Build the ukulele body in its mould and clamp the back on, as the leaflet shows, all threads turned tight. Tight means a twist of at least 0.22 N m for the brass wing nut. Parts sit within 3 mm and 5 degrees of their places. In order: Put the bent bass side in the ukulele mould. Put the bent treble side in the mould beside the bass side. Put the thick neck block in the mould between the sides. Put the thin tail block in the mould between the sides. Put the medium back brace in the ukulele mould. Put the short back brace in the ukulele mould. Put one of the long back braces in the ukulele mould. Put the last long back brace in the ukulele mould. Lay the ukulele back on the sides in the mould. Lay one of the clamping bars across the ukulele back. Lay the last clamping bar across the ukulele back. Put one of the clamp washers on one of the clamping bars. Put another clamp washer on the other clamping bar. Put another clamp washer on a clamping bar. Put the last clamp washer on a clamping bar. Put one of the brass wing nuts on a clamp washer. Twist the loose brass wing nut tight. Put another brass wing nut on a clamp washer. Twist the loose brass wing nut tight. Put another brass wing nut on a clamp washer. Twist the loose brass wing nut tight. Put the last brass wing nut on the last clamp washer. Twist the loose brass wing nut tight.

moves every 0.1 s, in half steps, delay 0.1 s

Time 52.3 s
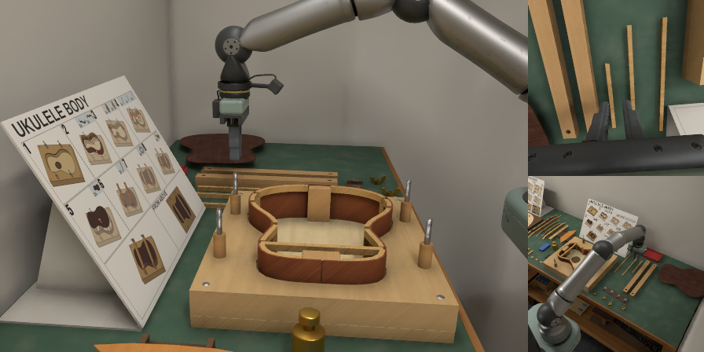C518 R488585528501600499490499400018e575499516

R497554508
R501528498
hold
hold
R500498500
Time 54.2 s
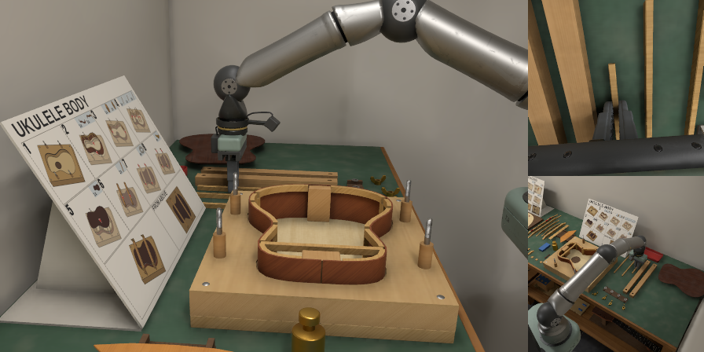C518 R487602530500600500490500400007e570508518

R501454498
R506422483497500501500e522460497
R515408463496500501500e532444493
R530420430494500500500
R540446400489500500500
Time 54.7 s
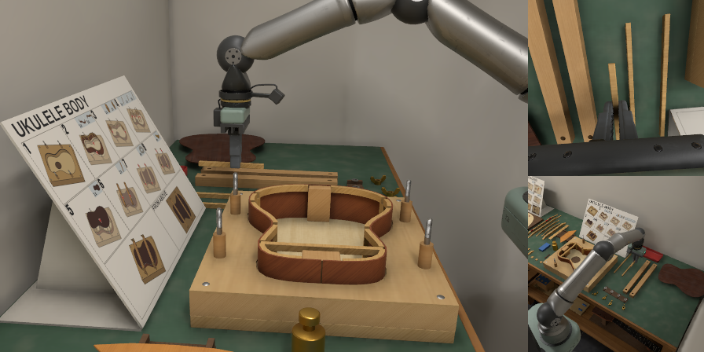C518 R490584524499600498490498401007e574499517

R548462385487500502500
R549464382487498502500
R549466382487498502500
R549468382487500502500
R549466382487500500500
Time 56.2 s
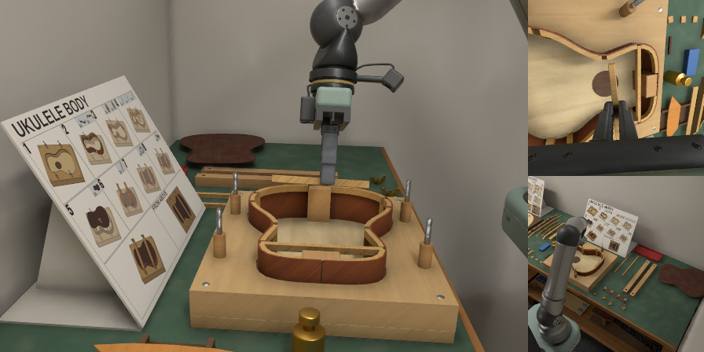C518 R526568434495594467493466406007e600469492

R501558496
R499530502
hold
hold
hold
R500500500
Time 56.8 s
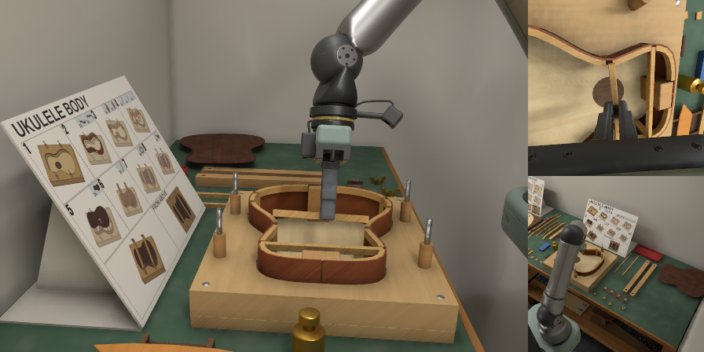C518 R527578433495594467493466406007e594473491

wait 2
R500502500
R500506500
R502508501
R502508501
R502506501
R503504499498498499500
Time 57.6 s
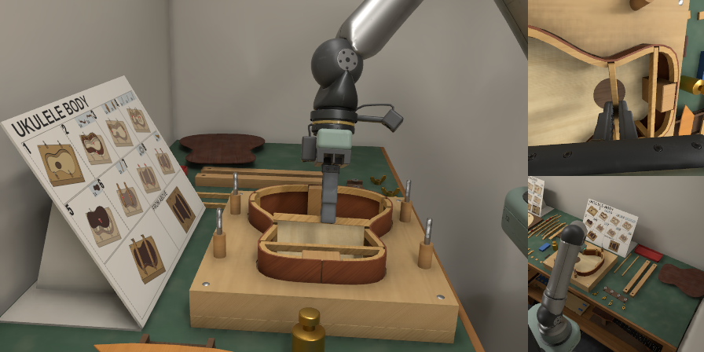C518 R527580433495594467493466406007e594473491

R503504499
R502504501499500497500
R500504500503502497500
R499502502507504498500
R499502502511504498500
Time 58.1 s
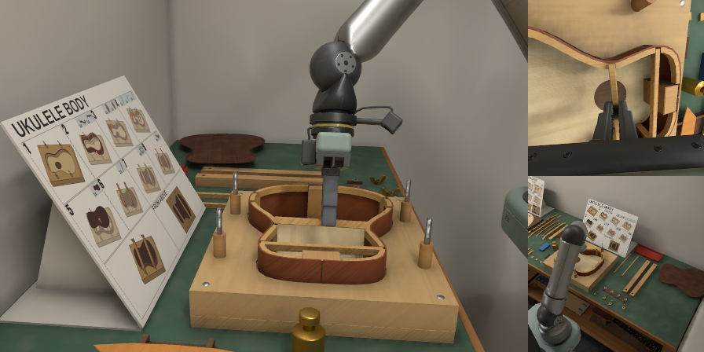C518 R527581433496594467492467406007e593474491

R499502502516502497500
R498504499520500499500
R500506500520500497500
R500506500520500497500
R500506500520500499500
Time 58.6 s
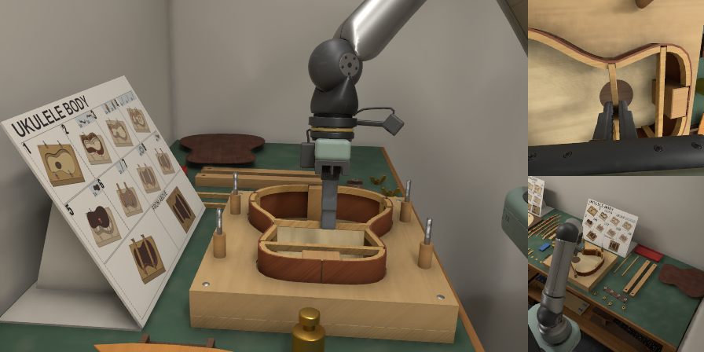C518 R527582433498599483490483402007e593474484

R500506500520500499500
R500508500522498497500
R498506499518498498500
hold
hold
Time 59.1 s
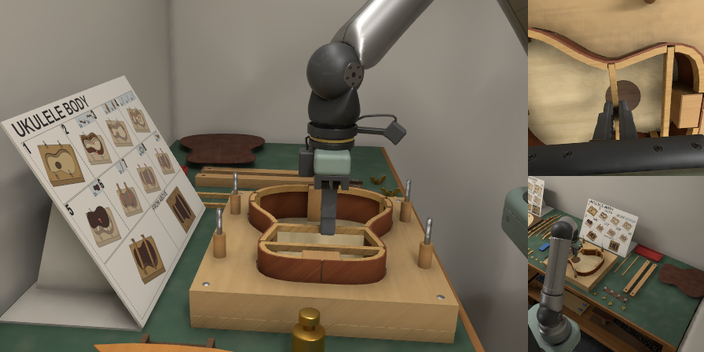C518 R527583433500600500491500400007e591476475

hold
hold
R500500500500500500510
R500500500500500500505
hold
hold
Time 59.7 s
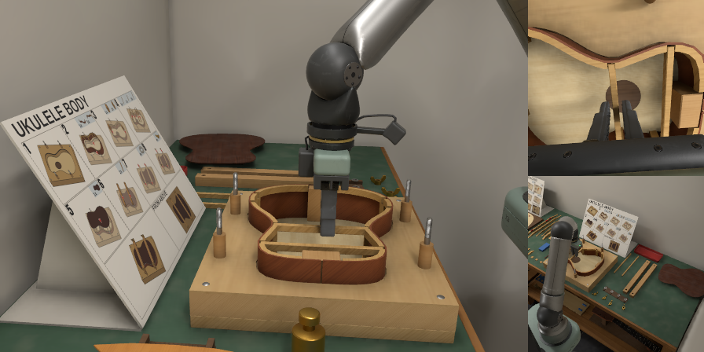C518 R527583433500600500491500400012e591476475

hold
hold
R499480502
R496460511
R482460549
R467474590
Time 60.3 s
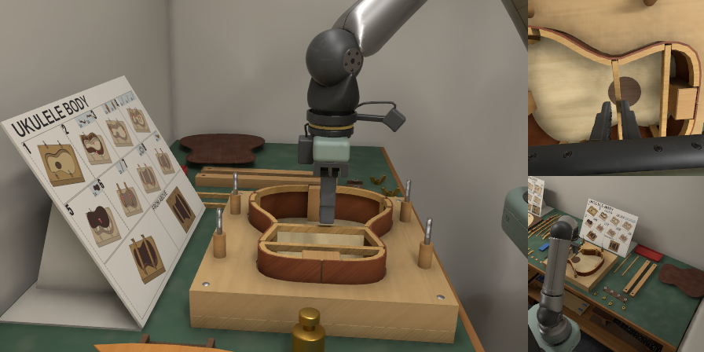C518 R526578435500600500491500400012e593475476

R457486614
R455490620500500500503
R454494622
R453496624e485514554
R453496624e482518555
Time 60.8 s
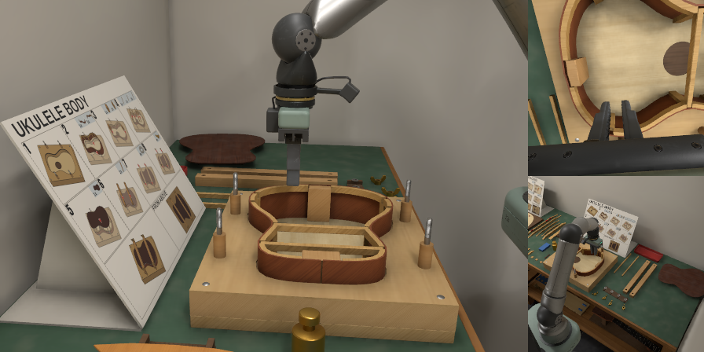C518 R514574467500600500491500400015e592474488

R453498624
R455506620
R457524612500500500503
R469560580
R484592545
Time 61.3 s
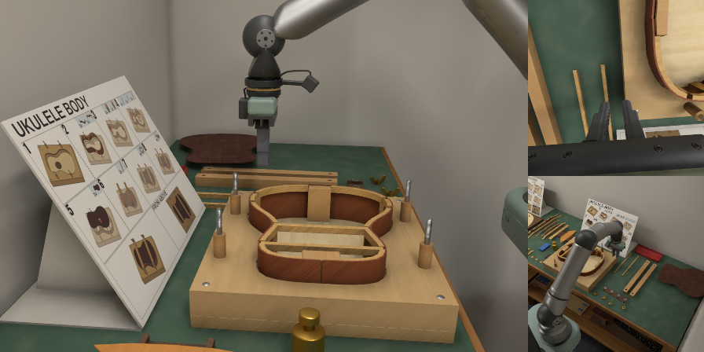C518 R502578499501600499491499400018e586481502

R492586516
R499560504
R501530498
hold
hold
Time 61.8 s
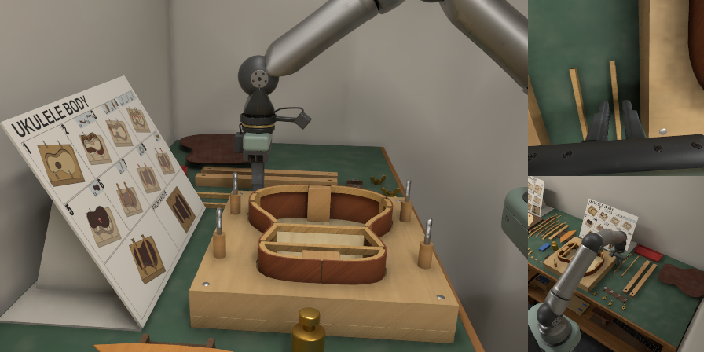C518 R501594503500600500491500400018e579489505

hold
hold
R500516500
R500530500500502500500
R500536500
R500530500502500501500
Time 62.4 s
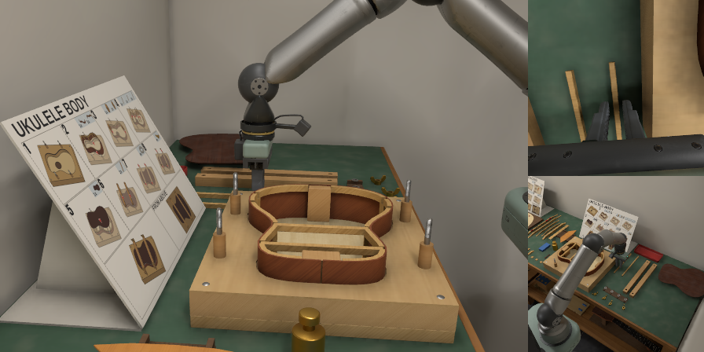C518 R501599503500600500490500400018e577491505

R500518500
R500506500500500500482
hold
hold
hold
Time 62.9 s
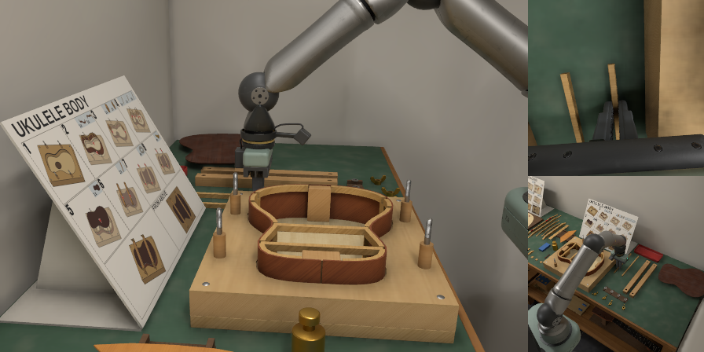C518 R501602503500600500490500400007e576492505

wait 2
R500478500
R500452500
R500418500
R500394500
R500376500
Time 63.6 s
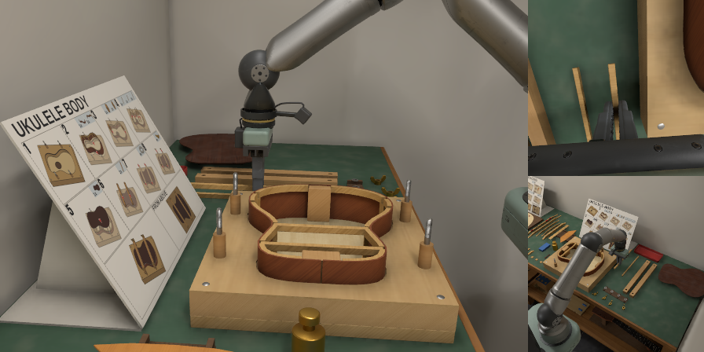C518 R501588503500600500490500400007e580488505

R501372498e539462499
R509376488498500499500
R522386474494500500500
R547424440487500502500
R567466414482500502500
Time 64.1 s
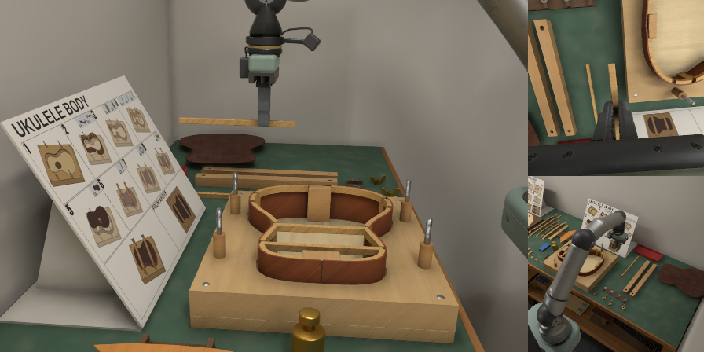C518 R505556498499600497490497401007e591477503

R578496401480498501500
R582508396478498503500
R584512396476500502500
R583514398478500503500
R577528404480498501500
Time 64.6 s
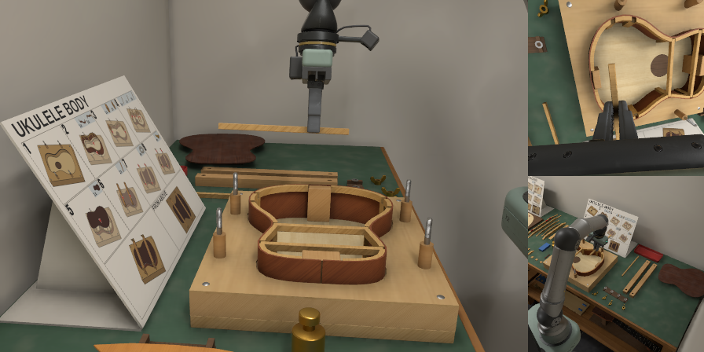C518 R527555471497597478491477403007e610465497

R568546416480498501500
R544572443487500502500
R523590472494500500500
R508582490
R503558499
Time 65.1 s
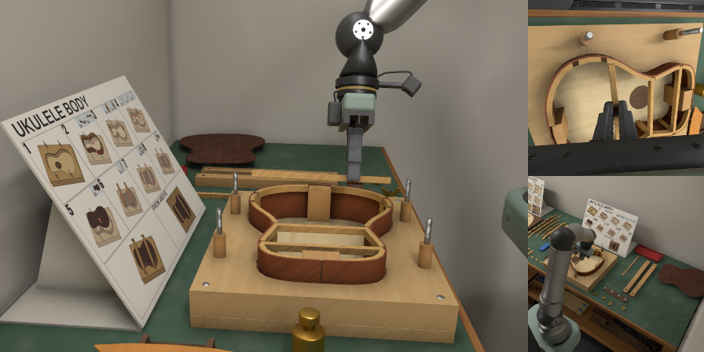C518 R539573455496594466493466406007e613463495

R502528501
hold
R500500500
hold
hold
hold
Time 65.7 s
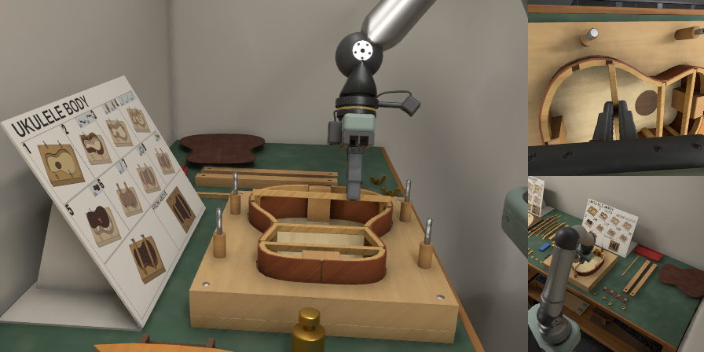C518 R540578455496594466493466406007e608465496

hold
R500502500
R497506501499500502500
R497508501
R500508500
R502508501
R502504501
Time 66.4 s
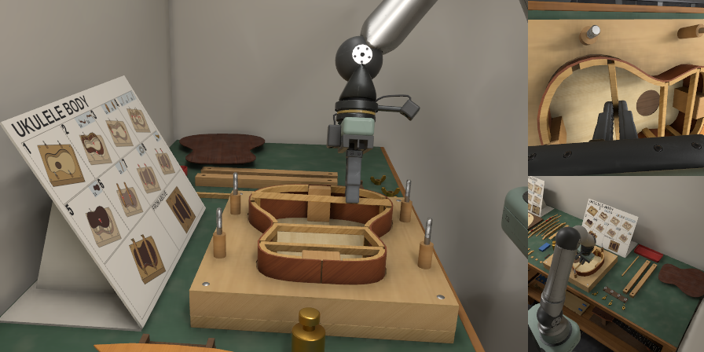C518 R539580455495594466493466406007e607466496

R503502499
R503502499499500497500
R502504501501502498500
R499502502505502498500
R500502500511502498500
